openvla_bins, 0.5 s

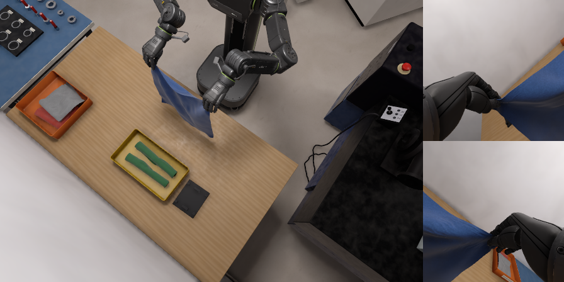R -229 -296 1042, -24 54 81, -60 57 -56, 0, tips 13 40 104, 19 46 107, 3 40 106, -11 38 102, -23 40 92. L -18 -128 990, -24 54 81, 60 -57 56, 0, tips 12 -36 104, 19 -42 105, 3 -38 106, -11 -38 102, -24 -40 92. Base. Camera 2095, 0 -28 -96

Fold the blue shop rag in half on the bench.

131 123 144 130 129 127 0 128 128 128 128 128 128 128 128 128 128 128 128 128 128 128 135 127 144 130 128 128 0 128 128 128 128 128 128 128 128 128 128 128 128 128 128 128 128 128 128
